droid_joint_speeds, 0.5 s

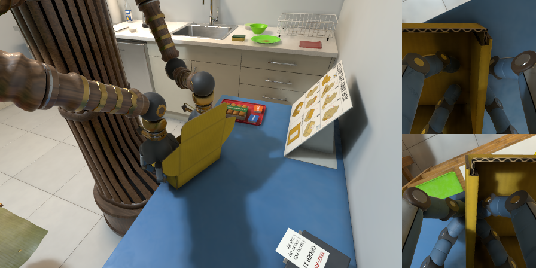R joints 58 87 -135 123 58 -56 53, 460 -296 812, 0 0 -100, 92 40 0, 13, tips 0 -17 170, 15 2 169, 2 15 168, -15 -3 169. L joints -5 20 -41 95 13 -110 -18, 536 -99 807, 1 1 -100, -40 92 1, 43, tips 0 33 179, 31 0 179, 0 -31 179, -32 0 179. Torso joints 424. Base. Camera 802 -721 1408, -33 71 -62, 92 39 -3

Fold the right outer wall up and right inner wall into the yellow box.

[0.01, 0.00, 0.00, 0.00, 0.00, 0.00, -0.01, 1.00, 0.000, 0.002, -0.001, -0.001, -0.005, 0.000, -0.002, -0.002, 0.000, 0.004, 0.003, -0.002, 0.01, -0.01, 0.01, 0.00, 0.02, 0.01, 0.00, 0.82, 0.000, 0.005, 0.001, -0.018, 0.000, -0.001, 0.000, 0.018, -0.001, -0.010, 0.000, 0.000, 0.000, 0.000, 0.000, 0.000]
